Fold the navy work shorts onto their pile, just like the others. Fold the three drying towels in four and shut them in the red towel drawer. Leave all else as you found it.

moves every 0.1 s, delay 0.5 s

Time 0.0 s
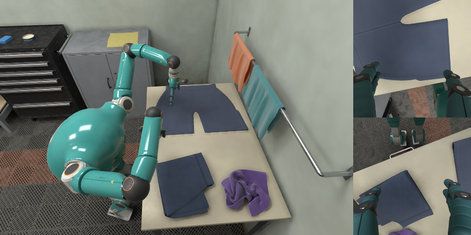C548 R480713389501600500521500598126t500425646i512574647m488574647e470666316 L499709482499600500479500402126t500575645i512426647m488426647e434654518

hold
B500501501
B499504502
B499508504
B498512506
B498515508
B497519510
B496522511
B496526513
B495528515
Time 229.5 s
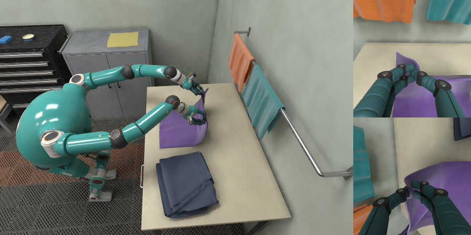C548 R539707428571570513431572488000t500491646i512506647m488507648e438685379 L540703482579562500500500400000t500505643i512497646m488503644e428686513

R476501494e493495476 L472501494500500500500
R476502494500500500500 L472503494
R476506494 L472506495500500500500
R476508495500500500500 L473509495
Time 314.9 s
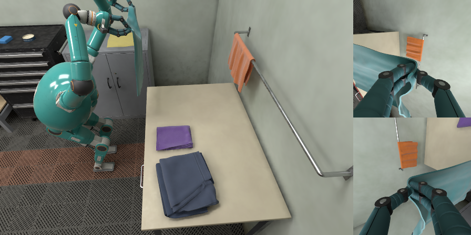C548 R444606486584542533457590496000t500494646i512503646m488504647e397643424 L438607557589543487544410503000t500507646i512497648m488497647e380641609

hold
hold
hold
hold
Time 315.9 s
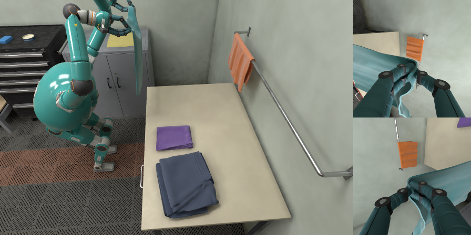C548 R444606486584542533456590496000t500494646i512503646m488504647e397644424 L438607557589543487544410503000t500507646i512497648m488497647e381642610

R509528501500500504500 L510525502500500504500
R509528500500500505500 L509525501500501504500
R508528500499500506500 L508526501499501505500
R507529500499500506500e502510492 L508528502499500506500
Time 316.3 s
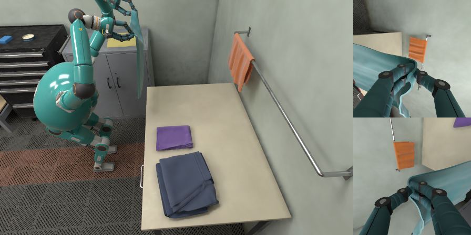C548 R448616486582546533452588496000t500494646i512503646m488504647e400649420 L442615558587547487548412504000t500507646i512497648m488497647e383646613

R506529500499500507500 L508529502500500507500e502509507
R507529499500500507500 L508528501500500507500e501508507
R508527500500500507500 L508525501499500507500
R510525500499500507500 L511524501499500507500
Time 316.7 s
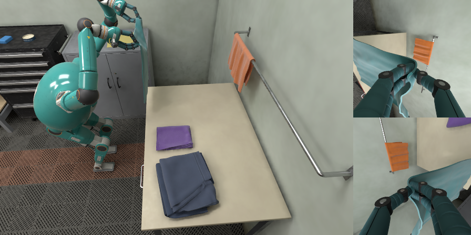C548 R452628486579551533447585496000t500494646i512503646m488504647e403654417 L446627559584552486553415504000t500507646i512497648m488497647e385652617

R515520501499500506500 L517520501499500506500
R521517502499500506500 L523517502500500506500
R524515503500500506500 L526515502500500506500
R526513503500500505500 L527513502500500505500
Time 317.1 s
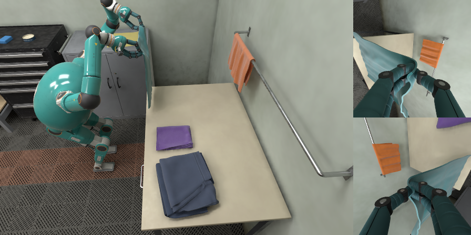C548 R455642486573560532438578495000t500494646i512503646m488504647e404659414 L449640559578561486562422505000t500507646i512497648m488497647e386656620

R526511502500500503500 L527512502500500503500
R526511502500500503500 L527511502499500503500
R526510502500500502500 L528511502
R526511502499500502500 L528511503500500502500
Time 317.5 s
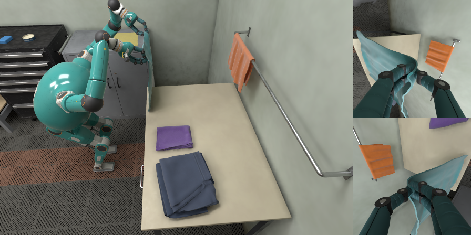C548 R462649487568566531432573494000t500494646i512503646m488504647e407662416 L457647560573567485568427506000t500507646i512497648m488497647e390659618

R526513502499500502500 L526512502500500502500
R525513502500500502500 L525514502
R525514502e506504507 L525516502500500501500e507504493
R524515502500500501500 L525516502500500501500
